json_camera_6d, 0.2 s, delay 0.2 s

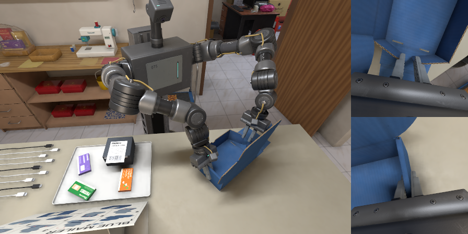R 145 245 720, 31 90 31, -79 42 -45, 8. L 341 97 816, -14 82 56, -67 -49 55, 21. Base. Camera 1544, -1 -73 -68
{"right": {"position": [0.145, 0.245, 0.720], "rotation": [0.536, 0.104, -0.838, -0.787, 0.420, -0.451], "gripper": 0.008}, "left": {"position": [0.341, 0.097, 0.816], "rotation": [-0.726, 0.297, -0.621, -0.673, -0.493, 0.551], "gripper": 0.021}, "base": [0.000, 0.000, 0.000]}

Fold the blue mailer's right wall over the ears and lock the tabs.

{"right": {"position": [0.145, 0.247, 0.721], "rotation": [0.534, 0.109, -0.838, -0.787, 0.425, -0.446], "gripper": 0.009}, "left": {"position": [0.341, 0.102, 0.820], "rotation": [-0.726, 0.298, -0.620, -0.672, -0.499, 0.547], "gripper": 0.021}, "base": [0.000, 0.000, 0.000]}
